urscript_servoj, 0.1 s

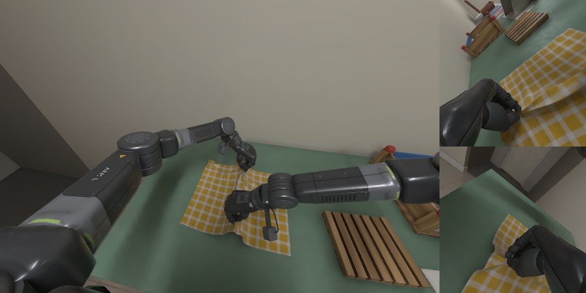R joints 93 27 -120 116 73 -27 9, 321 17 82, -1 0 -100, 7 100 0, 0, tips 14 44 123, 22 53 126, 4 49 125, -12 47 122, -28 49 109. L joints 76 14 -90 51 114 -59 -64, 555 7 80, 0 0 -100, 0 100 0, 0, tips 14 -40 124, 23 -51 126, 4 -50 125, -12 -47 122, -28 -49 109. Torso joints 392. Base. Head 12 42. Camera 76 17 631, 73 16 -67, 21 -98 0
servoj([1.6166, 0.4734, -2.0892, 2.0205, 1.2715, -0.4679, 0.1642]) # right
rq_move(255) # right
set_thumb([0.014, 0.044, 0.123]) # right
set_index([0.022, 0.053, 0.126]) # right
set_middle([0.004, 0.049, 0.125]) # right
set_ring([-0.012, 0.047, 0.122]) # right
set_little([-0.028, 0.049, 0.109]) # right
servoj([1.3297, 0.2372, -1.5669, 0.8980, 1.9974, -1.0281, -1.1168]) # left
rq_move(255) # left
set_thumb([0.014, -0.040, 0.124]) # left
set_index([0.023, -0.051, 0.126]) # left
set_middle([0.004, -0.050, 0.125]) # left
set_ring([-0.012, -0.047, 0.122]) # left
set_little([-0.028, -0.049, 0.109]) # left
set_torso([0.392])
set_base([0.000, 0.000, 0.0000])
set_head([0.2106, 0.7324])

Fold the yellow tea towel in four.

servoj([1.6813, 0.4870, -2.0915, 2.0526, 1.3457, -0.4719, 0.1389]) # right
set_thumb([0.017, 0.058, 0.118]) # right
set_index([0.020, 0.042, 0.122]) # right
set_middle([0.004, 0.045, 0.123]) # right
servoj([1.3808, 0.2477, -1.6000, 0.9334, 2.0336, -1.0310, -1.0846]) # left
set_thumb([0.017, -0.058, 0.118]) # left
set_index([0.020, -0.038, 0.121]) # left
set_middle([0.005, -0.044, 0.122]) # left
